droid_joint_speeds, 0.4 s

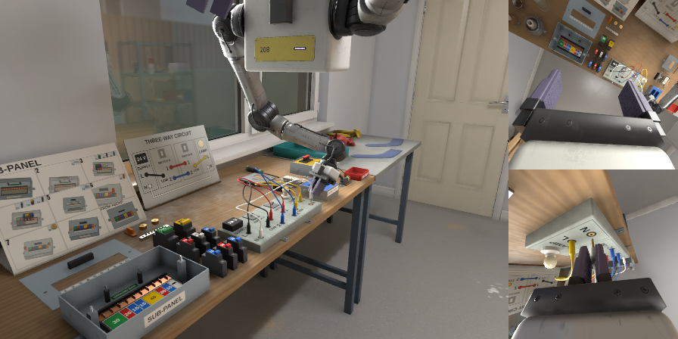R joints -27 1 -86 76 -59 -92 120, -68 58 879, 52 -23 -82, 39 92 0, 10. L joints 104 35 -84 112 -76 71 4, 468 40 1447, 12 -43 -89, -96 -27 0, 94. Torso joints 768. Base. Camera 1057 553 1336, -79 -54 -29, -56 83 0

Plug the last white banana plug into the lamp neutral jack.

[0.01, -0.03, 0.02, -0.08, 0.01, 0.02, 0.02, 1.00, 0.00, 0.00, 0.00, 0.00, 0.00, 0.00, 0.00, 0.00, 0.000, 0.000, 0.000, 0.000]
